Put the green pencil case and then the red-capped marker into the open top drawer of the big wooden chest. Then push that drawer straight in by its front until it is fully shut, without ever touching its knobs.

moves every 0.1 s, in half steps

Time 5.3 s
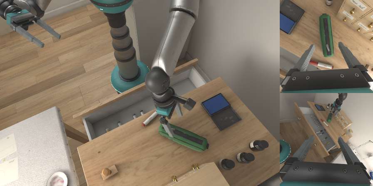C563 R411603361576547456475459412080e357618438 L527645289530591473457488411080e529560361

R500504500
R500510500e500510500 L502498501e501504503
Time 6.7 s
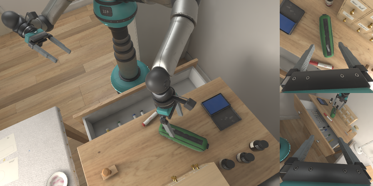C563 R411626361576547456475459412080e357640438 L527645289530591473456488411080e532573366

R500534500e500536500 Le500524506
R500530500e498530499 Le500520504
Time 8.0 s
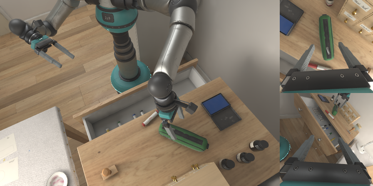C563 R411634361576547456475459412080e357649438 L529650287531591473458488410080e530582365

L522558481
L520560482
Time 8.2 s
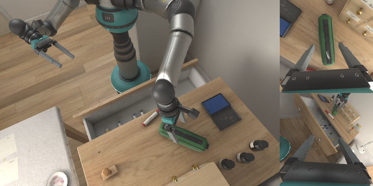C563 R411634361576547456475459412080e357649438 L532656284531591474458488410080e530585363

L516552485
L513542488
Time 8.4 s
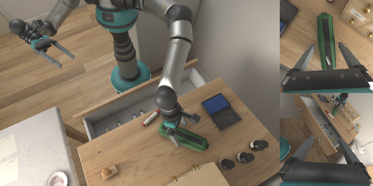C563 R411634361576547456475459412080e357649438 L534662283531591474458488410080e528589362

L510530491
L507518494
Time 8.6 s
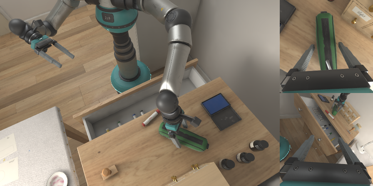C563 R411634361576547456475459412080e357649438 L535665282531591474458488410080e528591361

L503508497
hold
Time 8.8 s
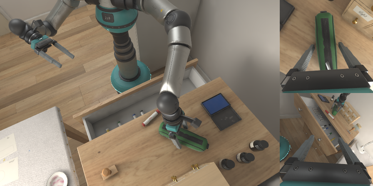C563 R411634361576547456475459412080e357649438 L535666281531591474458488410080e527592361

hold
L500500500500500500496
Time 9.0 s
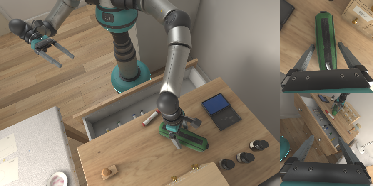C563 R411634361576547456475459412080e357649438 L535666281531591473458488410080e527592360

hold
L500500500500500500496
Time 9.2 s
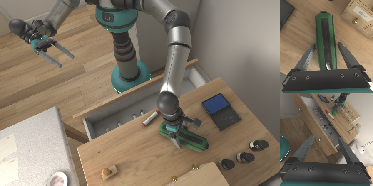C563 R411634361576547456475459412080e357649438 L535666281531591473458488410073e527592360

L500500500500500500496
L500500500500500500496
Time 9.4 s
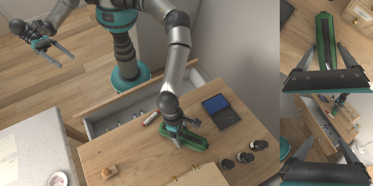C563 R411634361576547456475459412080e357649438 L535666281531591473458488410069e527592361

L500500500500500500496
L500500500500500500496
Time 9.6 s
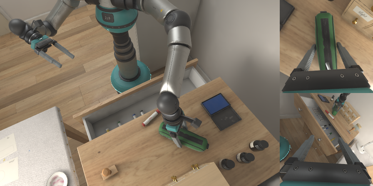C563 R411634361576547456475459412080e357649438 L535666281531591473458488410068e527592360

L500500500500500500496
L500500500500500500496
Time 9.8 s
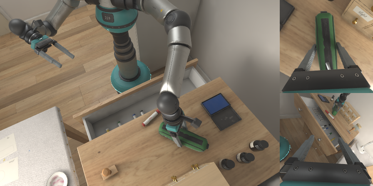C563 R411634361576547456475459412080e357649438 L535666281531591473458488410062e527592360

L500500500500500500496
L500500500500500500496
hold
L500500500500500500496
L500500500500500500505
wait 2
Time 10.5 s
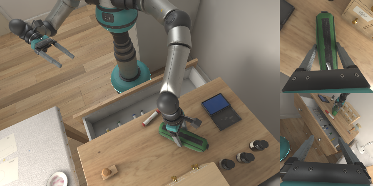C563 R411634361576547456475459412080e357649438 L535666281531591473458488410061e527592361

L500490504
L500478511500498500500
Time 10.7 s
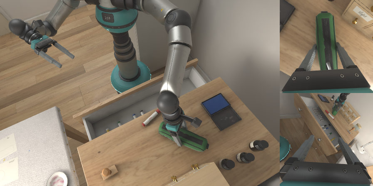C563 R411634361576547456475459412080e357649438 L535665282531591474458488410061e528591361

L502468522500494500500
L505464538500492500500
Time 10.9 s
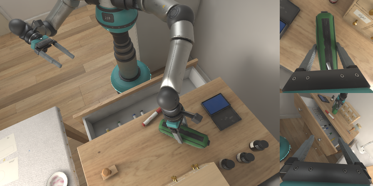C563 R411634361576547456475459412080e357649438 L536663284532591474460488409061e530588362

L506464556502486501500
L510468574504478500500
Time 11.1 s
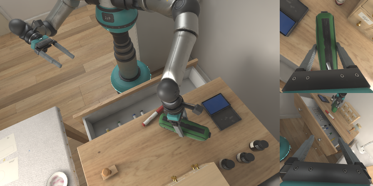C563 R411634361576547456475459412080e357649438 L536659290532591476464488408061e534584366

L511476590504472500500
L512482599504468500500
